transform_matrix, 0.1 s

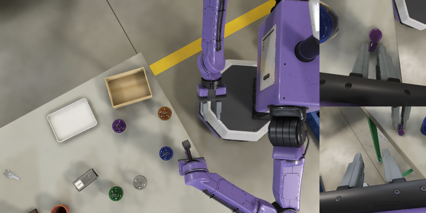R 295 197 107, -14 80 -58, 98 17 0, 36. L 358 369 14, 3 -16 -99, -98 -17 0, 18. Camera 470 323 1265, 1 -12 -99, -100 -8 -1
right matrix: -0.101 0.985 -0.142 0.295 0.567 0.175 0.805 0.197 0.817 0.001 -0.576 0.107; gripper: 0.036
left matrix: 0.170 -0.985 0.031 0.358 -0.971 -0.173 -0.165 0.369 0.168 -0.002 -0.986 0.014; gripper: 0.018

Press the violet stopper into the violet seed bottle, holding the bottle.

right matrix: -0.101 0.985 -0.142 0.295 0.567 0.174 0.805 0.197 0.818 0.000 -0.576 0.107
left matrix: 0.171 -0.985 0.031 0.358 -0.971 -0.174 -0.165 0.369 0.168 -0.002 -0.986 0.014; gripper: 0.027
